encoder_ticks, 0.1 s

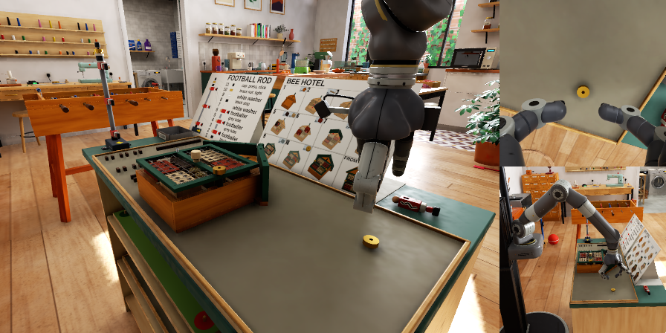R joints 34 46 18 96 -33 47 -29, 603 -199 103, 0 0 -100, 98 21 0, 39, tips 0 -33 157, 30 125 157, 0 30 160, -30 125 157. Torso joints 768. Camera 186 -328 309, 67 65 -36, 69 -72 0
2433,2575,2258,3144,1671,2588,1715,39,0,-33,157,30,125,157,0,30,160,-30,125,157,768

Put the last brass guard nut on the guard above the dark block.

2442,2592,2265,3133,1656,2586,1665,40,0,-32,158,30,125,156,0,30,160,-30,124,157,768
